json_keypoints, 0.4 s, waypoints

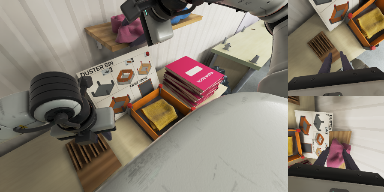R 473 -277 429, 82 -9 -57, 57 -5 82, 56. L 345 -46 188, 15 -8 -99, -47 -88 0, 34. Base. Head -40 48. Camera 131 -51 577, 51 -43 -74, -64 -77 0
{"right": {"points": [374.8, -267.0, 497.6, 451.1, -275.3, 397.8, 494.4, -279.5, 460.4]}, "left": {"points": [327.1, -36.4, 306.4, 332.0, -69.5, 188.1, 357.4, -22.2, 188.0]}, "base": [0.0, 0.0, 0.000], "head": [-0.696, 0.838]}

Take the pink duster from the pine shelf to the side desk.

{"right": {"points": [368.1, -267.1, 495.7, 446.1, -275.1, 397.3, 488.1, -279.6, 459.9]}, "left": {"points": [326.5, -36.1, 305.9, 331.4, -69.2, 187.5, 356.7, -21.8, 187.5]}, "head": [-0.694, 0.838]}
